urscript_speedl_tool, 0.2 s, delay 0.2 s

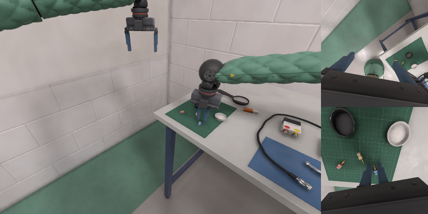R 181 389 499, 0 100 0, 88 1 -47, 17. L -83 142 694, 0 100 0, 99 0 -13, 110. Camera 411, 0 55 83, 100 0 0

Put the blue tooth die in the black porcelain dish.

speedl(in_tool([0.001, 0.001, 0.005, 0.00, 0.00, 0.00]), a=5) # right
rq_move(216) # right
speedl(in_tool([0.000, 0.001, 0.000, 0.00, 0.00, 0.00]), a=5) # left
rq_move(0) # left
